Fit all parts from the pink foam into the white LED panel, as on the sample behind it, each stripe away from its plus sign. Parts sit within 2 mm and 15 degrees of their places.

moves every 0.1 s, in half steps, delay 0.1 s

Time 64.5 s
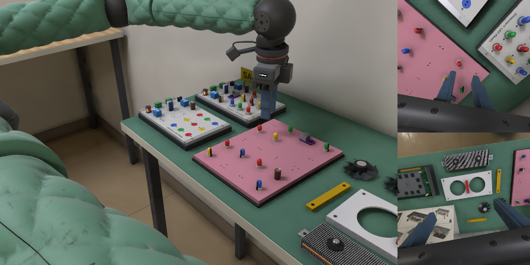C530 R574555357500600500432500573110e522553255 L535603446499600500550500587031e434553528

L573508450499554498500
L553506463501540497500
L532502478500524496500
L514498491498512496500
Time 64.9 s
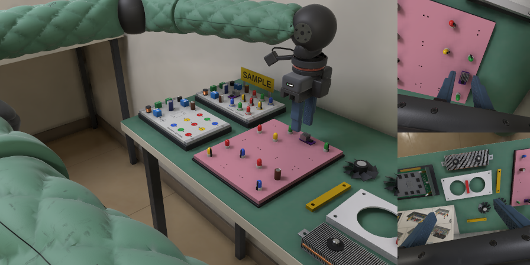C530 R574555357500600500432500573110e522553256 L549606436499600500578500563031e447554513

L502496499499504498500
hold
hold
L499512498
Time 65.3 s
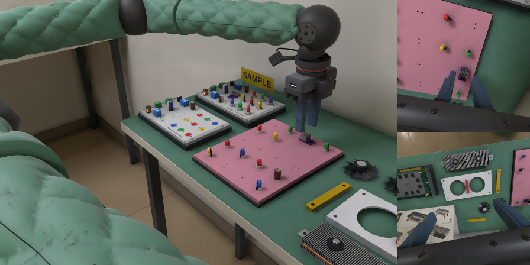C530 R574555357500600500432500573110e522553256 L551606436500600500580500560031e448554511

L499524498
L498524501
L498516501
L496510500
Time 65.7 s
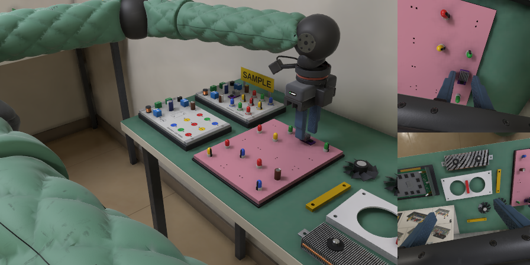C530 R574555357500600500432500573110e522553256 L551610436500600500580500560031e448557511

L496506500500500500469
hold
hold
hold
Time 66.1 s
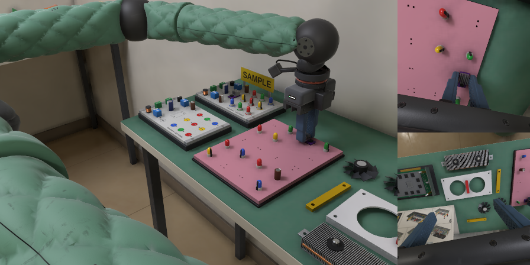C530 R574555357500600500432500573110e522553256 L551612436500600500580500560015e448558511

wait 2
L497494499
L497480499
L496464502e508484489
Re506508508 L491454504502504499500e504476494
